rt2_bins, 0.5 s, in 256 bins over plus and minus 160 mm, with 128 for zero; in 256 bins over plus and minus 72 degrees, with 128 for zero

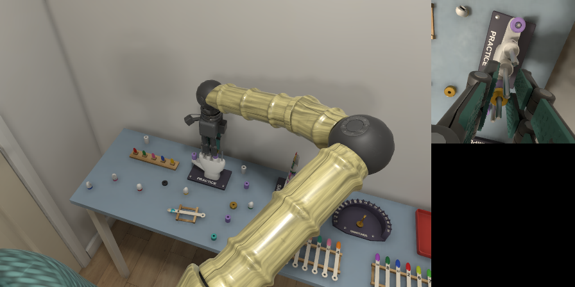R 738 -266 950, 0 0 -100, 96 -26 0, 20. Base. Camera -42 -338 1824, 67 5 -74, 8 -100 0

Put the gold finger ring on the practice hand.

0 128 128 128 128 128 128 182 128 128 128
